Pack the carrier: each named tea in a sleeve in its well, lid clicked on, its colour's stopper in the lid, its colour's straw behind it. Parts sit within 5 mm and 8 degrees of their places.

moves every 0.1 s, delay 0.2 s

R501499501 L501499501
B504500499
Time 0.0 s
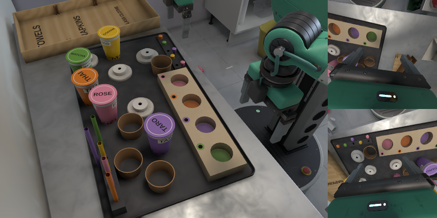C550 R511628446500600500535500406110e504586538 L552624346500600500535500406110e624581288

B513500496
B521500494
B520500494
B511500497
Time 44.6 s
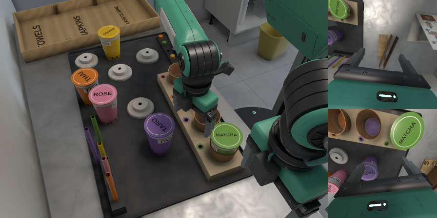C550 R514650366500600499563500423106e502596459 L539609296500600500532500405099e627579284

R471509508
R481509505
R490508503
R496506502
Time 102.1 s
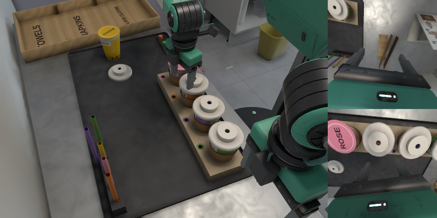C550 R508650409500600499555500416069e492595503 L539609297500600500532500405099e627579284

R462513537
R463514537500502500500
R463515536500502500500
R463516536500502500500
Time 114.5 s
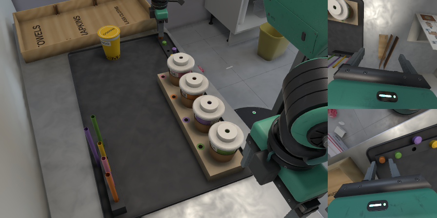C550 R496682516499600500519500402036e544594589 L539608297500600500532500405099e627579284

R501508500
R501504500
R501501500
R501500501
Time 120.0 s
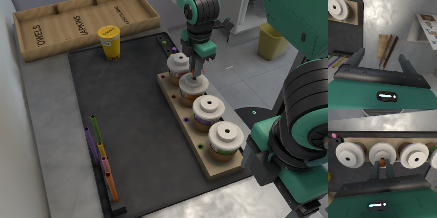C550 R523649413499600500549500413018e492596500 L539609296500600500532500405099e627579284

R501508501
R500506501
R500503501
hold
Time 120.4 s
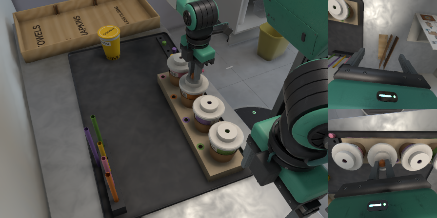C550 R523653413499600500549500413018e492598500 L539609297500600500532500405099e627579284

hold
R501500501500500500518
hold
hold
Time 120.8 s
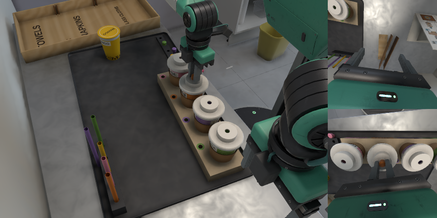C550 R523653413500600500549500413020e492598500 L539609296500600500532500405099e627579284

hold
R500494503
R500486504500501501500
R498481514500502501500
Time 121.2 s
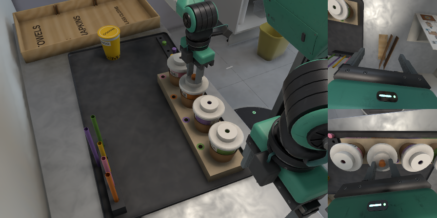C550 R523653413500600500549500413036e492598500 L539609296500600500532500405099e627579284

R495480530500503500500
R493485545500503499500e501489548
R492493553500503500500
R492500556500503500500
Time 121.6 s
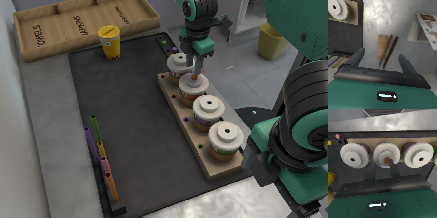C550 R521646421499600500547500411036e492593512 L539609296500600500532501405099e627579284

R491504556500503500500
R491508555501503500500
R492512554501502500500
R492514554501502500500
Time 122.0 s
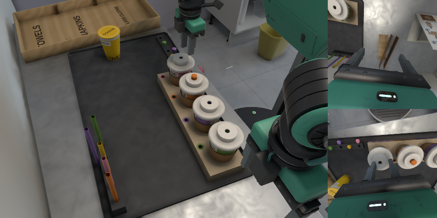C550 R518646445499600499543500410036e499594538 L539608297500600500532500405099e627579284

R492516553500502500500e532501556
R492520552500503500500e535499552
R492523550500503500500
R493527548501502500500
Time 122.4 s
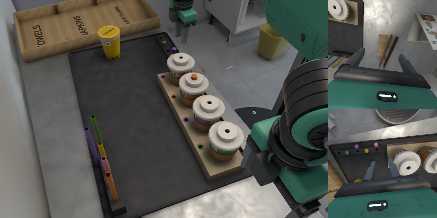C550 R515653467499600500540500408036e513594563 L538608297500600500532500405099e627578284

R494531545501503500500
R495534537500503500500
R496537527500503500500
R498534515
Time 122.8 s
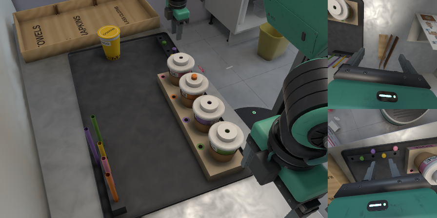C550 R512666487500600500536500407036e528596578 L539608297500600500532500405099e627578284

R500526506500501501500
R500517501
R501510500
R501505500
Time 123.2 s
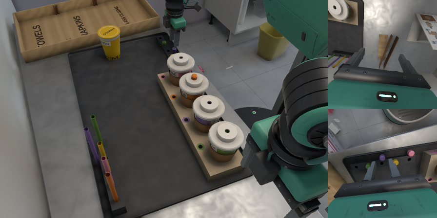C550 R511679493499600500533500406036e531599580 L538609297500600500532500405099e627578284

hold
hold
hold
hold
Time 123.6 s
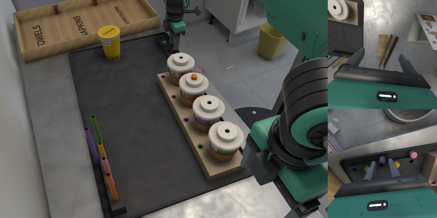C550 R511681492499600500533500406036e530600579 L538608297500600500532500405099e627578284

hold
R501499500
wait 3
R501504500
R501510500
R501512501
R500511501
R501508500
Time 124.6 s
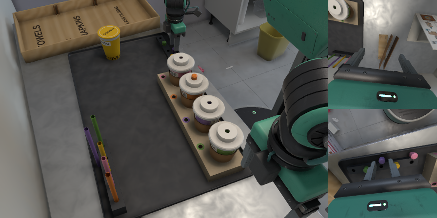C550 R511684492499600500533500406036e530601579 L539608297500600500532500405099e627578284

R501504500
hold
hold
R501500500500500500478
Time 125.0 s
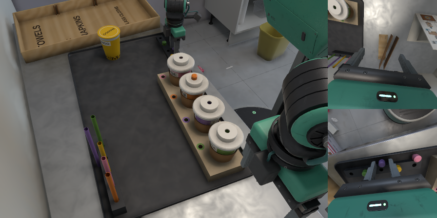C550 R511687492499600500533500406036e529602578 L538608297500600500532500405099e627578284

hold
hold
R500499501
hold
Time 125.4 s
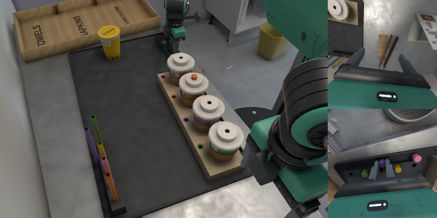C550 R511687492499600500533500406018e529602578 L538608297500600500532500405099e627578284

R500499501500500500494
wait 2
R501491500
R503481498500499500500
R511472488500497500500
R519468478500496500500e485495488
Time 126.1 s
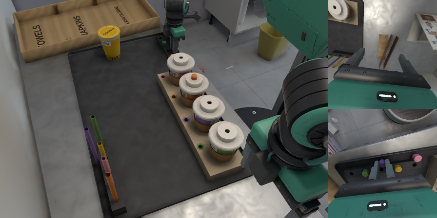C550 R511685492499600500533500406018e530601579 L538608297500600500532500405099e627578284

R525468468500496500500
R528471462500497499500
R529474458500497499500
R527476456499497500500
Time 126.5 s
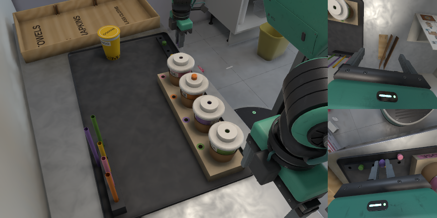C550 R519672481499600500538501408018e521600570 L539608297500600500533500405099e627579284

R525478455499497500500e463502445
R524479453500497500500
R521480451500497500500
R518481450500497499500
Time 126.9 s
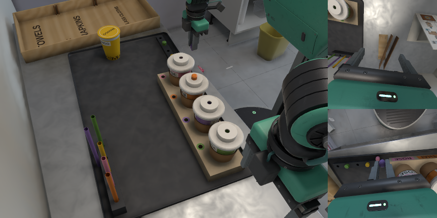C550 R530662462499600500542500409018e504602547 L538608297500600500532500405099e627578284

R514482449499497499500
R512483449499497500500
R509484448
R506485447499498500500
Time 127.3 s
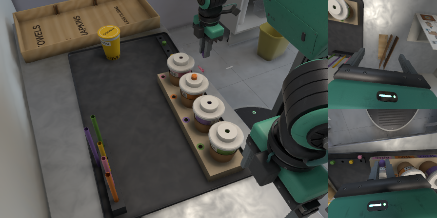C550 R536654440500600500546500411018e494601519 L538609296500600500532500405099e627578284

R502487447499497500500e498490445
R499487447499496500500
R496489446499497500500
R494491447499497500500
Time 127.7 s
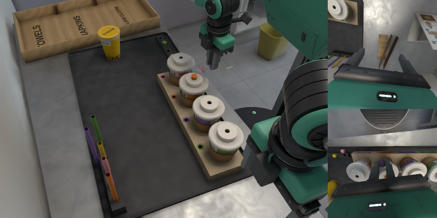C550 R538648416500600500550500413018e492597494 L539609296500600500532500405099e627579284

R492494451499496501500
R491498457499496501500
R492503469499496500500
R494506480499497500500
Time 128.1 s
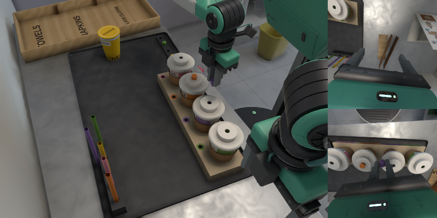C550 R535645394500600500554500416018e495595476 L539609296500600500532500405099e627579284

R496506491
R499505498500499500500
R501503501500499500500
hold
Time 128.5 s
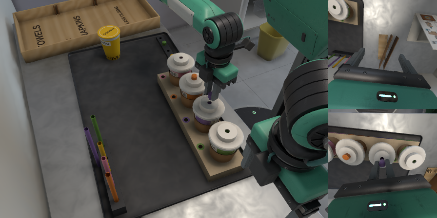C550 R532647386500600500557500418018e497596472 L539609296500600500532500405099e627578284

hold
R500499502
hold
R500499503
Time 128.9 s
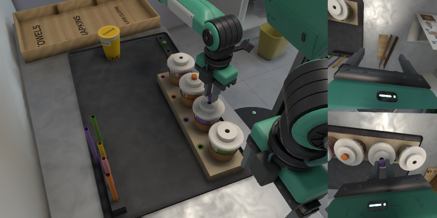C550 R532648386500600500558500418018e497597472 L539609296500600500532500405099e627579284

R500499503
hold
hold
hold
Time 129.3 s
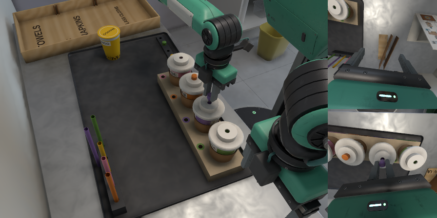C550 R532648386500600500558500418018e496597472 L539609296500600500532500405099e627579284

R501503501
R501507500500500501500
R501510501
R501510501
R500508501
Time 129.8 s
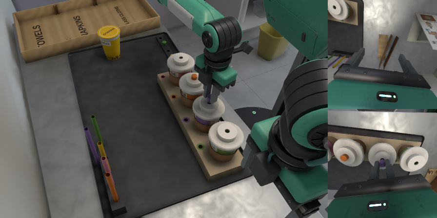C550 R532651386499600500558500418018e497598472 L539609296500600500532500405099e627579284

R500506501
R500503501
hold
hold
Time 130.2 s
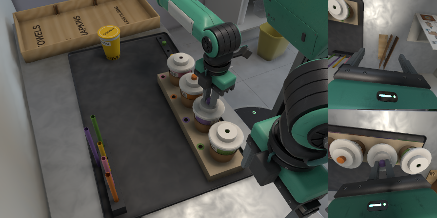C550 R532653386499600500558500418018e497599472 L539609296500600500532500405099e627579284

R501500502500500500518
hold
hold
hold
R501495501
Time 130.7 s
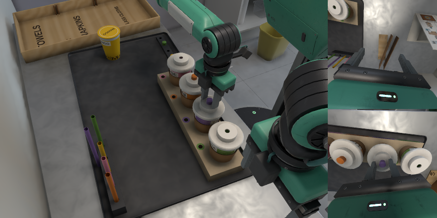C550 R532653386499600500558500418036e497599472 L538609296500600500532500405099e627579284

R501487501
R503481508500501500500
R508480520500502500500
R513486534
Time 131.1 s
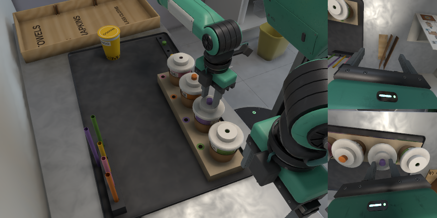C550 R532649387499600500557500418036e496597472 L539609296500600500532500405099e627579284

R515495545500502500500
R514503551500502500500
R512509552500502500500
R508512552
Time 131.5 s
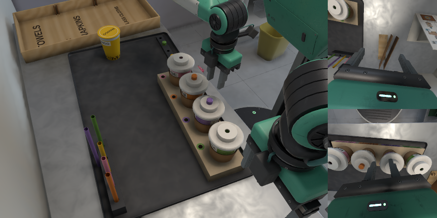C550 R538646404499600500555500417036e493596485 L539609297500600500532500405099e627579284

R504515553500501499500
R499517552500502499500
R495518551
R490519550501501500500
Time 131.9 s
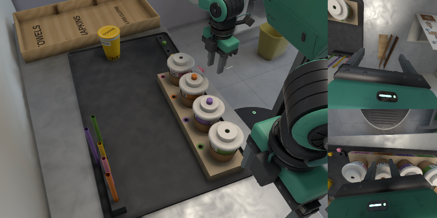C550 R540653426500600499553499415036e493600506 L539609296500600500532500405099e627579284

R487520548501501500500
R483521546500502500500
R480523544
R477524542501501500500
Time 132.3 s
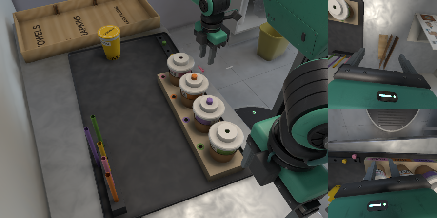C550 R535662446500600499551499414036e498604531 L539609296500600500532500405099e627579284

R474524540501502500500
R474524536
R477523530500501501500
R482520522500501501500
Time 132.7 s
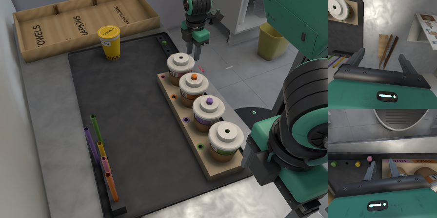C550 R525672463500600500550500413036e508605554 L539609297500600500532500405099e627579284

R488517514500502500500
R493513508
R498508503
R500504501
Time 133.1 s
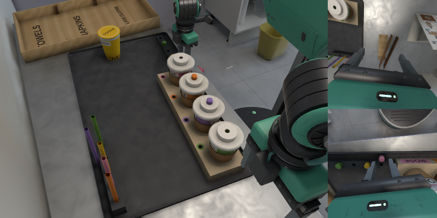C550 R519680470500600500548500412036e514606561 L539609297500600500532500405099e627579284

hold
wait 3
R501499500
R501499499
hold
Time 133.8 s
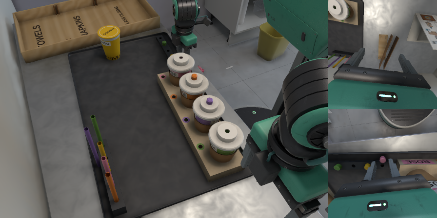C550 R519681470500600500548500412036e514606561 L538609297500600500532500405099e627579284

hold
hold
R501505501500500501500
R501510501e498501497
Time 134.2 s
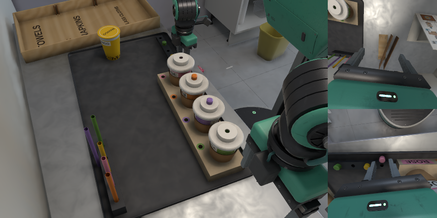C550 R519681470500600500548500412036e513606561 L539609297500600500532500405099e627579284

R502512501
R501511500
R501508501
R501504501
